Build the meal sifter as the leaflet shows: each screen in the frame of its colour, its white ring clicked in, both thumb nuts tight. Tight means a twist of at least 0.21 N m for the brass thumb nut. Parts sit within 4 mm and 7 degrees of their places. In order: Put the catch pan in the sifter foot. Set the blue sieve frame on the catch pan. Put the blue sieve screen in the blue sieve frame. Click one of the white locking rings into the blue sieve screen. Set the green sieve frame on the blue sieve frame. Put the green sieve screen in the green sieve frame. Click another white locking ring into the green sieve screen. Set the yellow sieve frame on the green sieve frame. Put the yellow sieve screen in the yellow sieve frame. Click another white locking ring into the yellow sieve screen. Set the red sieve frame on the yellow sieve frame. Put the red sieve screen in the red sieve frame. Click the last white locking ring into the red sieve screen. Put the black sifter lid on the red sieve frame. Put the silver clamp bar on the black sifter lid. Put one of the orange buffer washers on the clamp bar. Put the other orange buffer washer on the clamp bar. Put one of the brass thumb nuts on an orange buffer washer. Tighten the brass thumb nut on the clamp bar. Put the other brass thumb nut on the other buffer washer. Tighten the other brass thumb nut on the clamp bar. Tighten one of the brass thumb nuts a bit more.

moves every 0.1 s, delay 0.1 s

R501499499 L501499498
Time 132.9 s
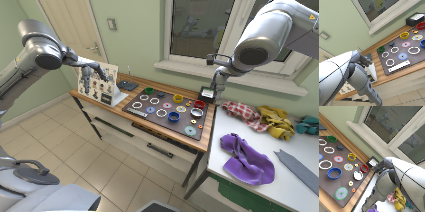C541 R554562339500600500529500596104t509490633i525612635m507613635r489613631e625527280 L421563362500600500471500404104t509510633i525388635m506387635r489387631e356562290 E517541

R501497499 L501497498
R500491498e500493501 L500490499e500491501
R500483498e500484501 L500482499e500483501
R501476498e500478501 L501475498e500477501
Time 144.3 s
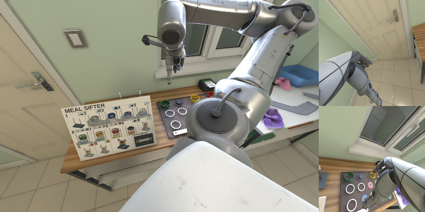C545 R513563363500600500543500590063t510497634i517605635m507547580r489544572e589514342 L341561206500600500579500438104t509510633i525388635m506387635r489387631e383560119 E449545

R530530512501520500500
R528533510501519499500e504501496
R527534510500519499500e501502500
R527533510500519500500e501501500
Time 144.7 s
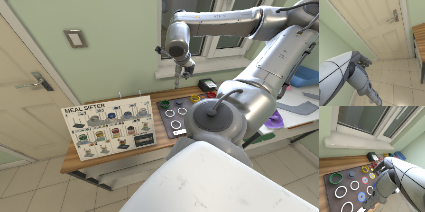C545 R526576368500600500567500574063t510497634i517605635m507547580r489544572e593513337 L341561206500600500579500438104t509510633i525388635m506387635r489387631e383560120 E449545

R527533509501519500500
R528534509501520500500
R527534510500520500500
R527533510500519500500
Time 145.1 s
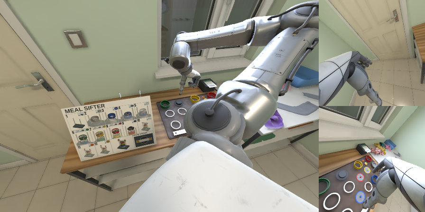C545 R537591373500600500585500552063t510497634i517605635m507547580r489544572e593513336 L341562206500600500579500438104t509510633i525388635m506387635r489387631e384561119 E449545

R527534510500519499500
R527534510501519499500
R526533510501519500500
R527533509500519500500
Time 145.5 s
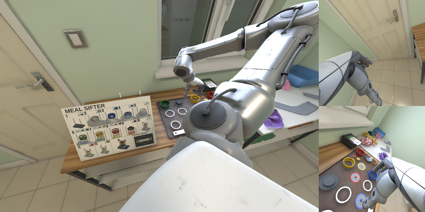C545 R549606378500600500597500526063t510497634i517605635m507547580r489544572e591514340 L341562206500600500579500438104t509510633i525388635m506387635r489387631e384560119 E449545

R528533510500519500500
R531533511501519500500
R537531514501517500500
R543528516500513500500
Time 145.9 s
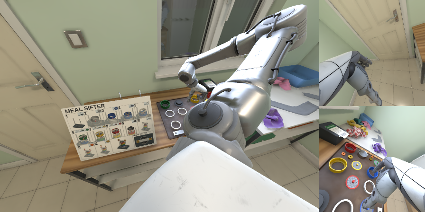C545 R560621382500600500600500497063t510497634i517605635m507547580r489544572e588517344 L341562206500600500579500438104t509510633i525388635m506387635r489387631e384560119 E449545

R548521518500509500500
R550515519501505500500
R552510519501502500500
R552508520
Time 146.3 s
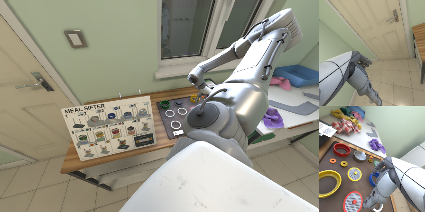C545 R580631390500600499598500482063t510497634i517605635m507547580r489544572e587519346 L341562206500600500579500438104t509510633i525388635m506387635r489387631e383561119 E449545

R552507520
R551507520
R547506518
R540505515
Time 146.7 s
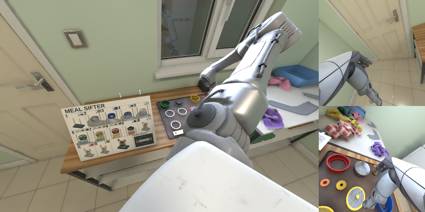C545 R602635399500600499598500482063t510497634i517605635m507547580r489544572e586521347 L341562206500600500579500438104t509510633i525388635m506387635r489387631e383561119 E449545

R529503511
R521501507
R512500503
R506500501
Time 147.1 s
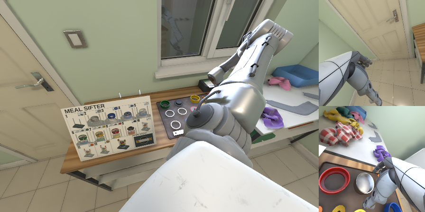C545 R615637405500600499598500482063t510497634i517605635m507547580r489544572e585525350 L341562206500600500579500438104t509510633i525388635m506387635r489387631e383560119 E449545

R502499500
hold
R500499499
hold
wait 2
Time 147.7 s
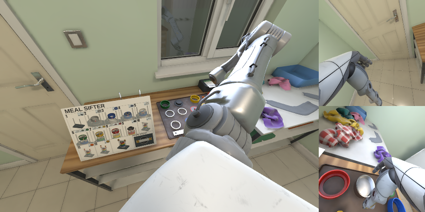C545 R617638405500600500598500482063t510497634i517605635m507547580r489544572e585525350 L341562206500600500579500438104t509510633i525388635m506387635r489387631e383560119 E449545

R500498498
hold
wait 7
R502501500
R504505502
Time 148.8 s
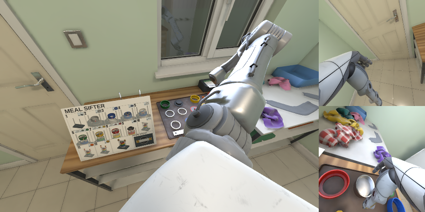C545 R617637405500600500598500482063t510497634i517605635m507547580r489544572e585525350 L341562206500600500579500438104t509510633i525388635m506387635r489387631e383560119 E449545

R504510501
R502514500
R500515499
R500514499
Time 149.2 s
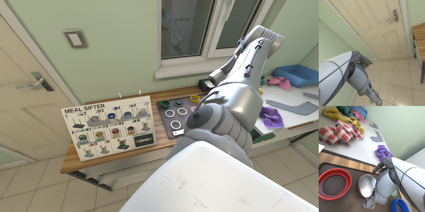C545 R618642406500600500598500482063t510497634i517605635m507547580r489544572e584528352 L341562206500600500579500438104t509510633i525388635m506387635r489387631e383560119 E449545

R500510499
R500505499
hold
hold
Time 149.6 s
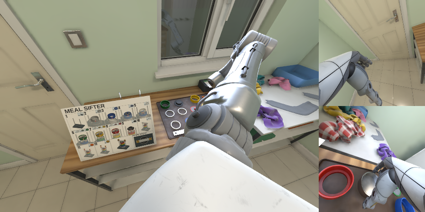C545 R618647406500600500598500482063t510497634i517605635m507547580r489544572e582532354 L341562206500600500579500438104t509510633i525388635m506387635r489387631e383560119 E449545

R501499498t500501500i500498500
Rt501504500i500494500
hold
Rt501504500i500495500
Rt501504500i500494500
